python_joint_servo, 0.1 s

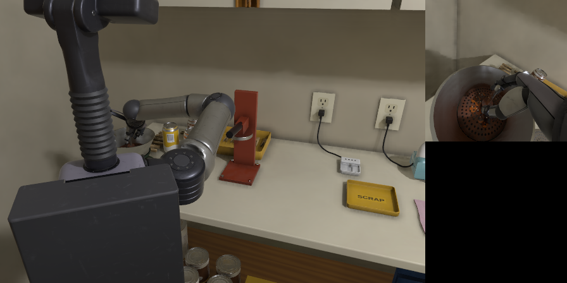R joints 107 40 71 99 -121 -62 113, 610 -75 129, 24 36 -90, 83 -55 0, 36, tips 13 15 105, 20 63 106, 5 64 105, -9 34 55. Torso joints 745. Base. Camera -572 -48 671, 86 -25 -44, -28 -96 -2
arm.servo_j([1.866, 0.695, 1.235, 1.730, -2.119, -1.084, 1.978])
arm.gripper.move(0.036)
arm.move_thumb(0.013, 0.015, 0.105)
arm.move_index(0.020, 0.063, 0.106)
arm.move_middle(0.005, 0.064, 0.105)
arm.move_ring(-0.009, 0.034, 0.055)
torso.move(0.745)
base.move(0.000, 0.000, 0.000)

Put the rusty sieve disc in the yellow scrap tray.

arm.servo_j([1.806, 0.696, 1.229, 1.732, -2.189, -1.061, 2.018])
arm.move_thumb(0.013, 0.014, 0.105)
arm.move_middle(0.005, 0.063, 0.105)
arm.move_ring(-0.009, 0.034, 0.056)
torso.move(0.746)
